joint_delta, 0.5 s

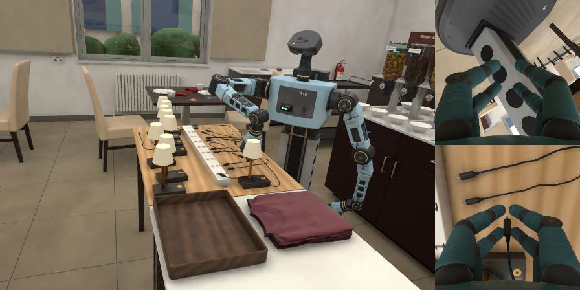R joints 98 28 -109 105 101 -89 -64, 380 -114 889, -20 -22 -95, -75 66 0, 4, tips 19 -10 131, 19 10 131, -19 12 132, -19 -12 132. L joints -6 33 -97 33 7 51 -146, -26 224 477, -10 -77 -63, 66 -53 53, 17, tips 19 17 131, 19 -17 131, -19 -16 131, -19 17 131. Torso joints 671. Base. Camera 1684 435 1465, -82 -46 -36, -51 86 7

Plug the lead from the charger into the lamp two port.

R498516530556453609764499t500499499i500500500m500483492r500517492 L500500500501500499500501t500500499i500499499m500500500r500500500 B500500500
